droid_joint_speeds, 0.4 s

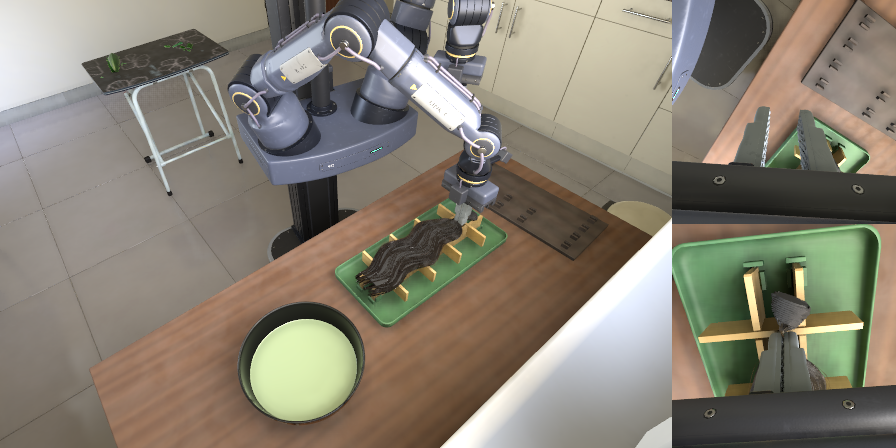R joints -36 66 -3 74 -18 53 128, 485 101 61, 0 -1 -100, 99 15 0, 0. L joints -14 -4 0 131 -23 60 -25, 280 203 218, 0 0 -100, 78 63 0, 24. Torso joints 511. Base. Camera 946 -443 748, -62 30 -72, 47 88 -4

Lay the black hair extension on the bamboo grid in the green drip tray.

[0.00, 0.00, 0.00, 0.00, 0.00, 0.00, 0.00, 0.63, 0.00, 0.00, 0.00, 0.00, 0.00, 0.00, 0.00, 0.79, 0.000, 0.000, 0.000, 0.000]
